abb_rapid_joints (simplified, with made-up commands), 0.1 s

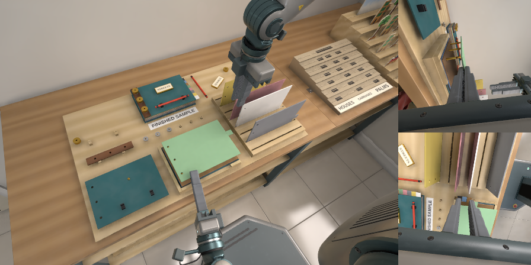R joints 114 13 -127 111 -76 54 -4, 523 -36 186, 0 1 -100, -100 1 0, 18. L joints 18 52 -99 126 -83 -78 17, 400 177 78, 96 -26 0, 0 0 100, 2. Torso joints 790. Base. Camera 201 310 695, 45 -30 -84, -47 -88 6
T_ROB_R: MoveAbsJ [113.7,13.3,-127.1,110.9,-76.4,53.7,-4.0], v10, fine, tool0;
T_ROB_R: g_MoveTo 17.9;
T_ROB_L: MoveAbsJ [18.1,51.9,-99.2,126.0,-82.6,-77.7,17.2], v10, fine, tool0;
T_ROB_L: g_MoveTo 1.9;
Set_torso [790.5];
Set_base [0.0,0.0,0.0];

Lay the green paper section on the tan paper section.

T_ROB_R: MoveAbsJ [113.3,22.8,-128.2,112.7,-78.9,56.1,-10.3], v400, fine, tool0;
T_ROB_L: MoveAbsJ [18.0,51.4,-99.2,124.6,-83.0,-77.8,18.2], v60, fine, tool0;
T_ROB_L: g_MoveTo 0.0;
Set_base [0.0,0.1,0.0];
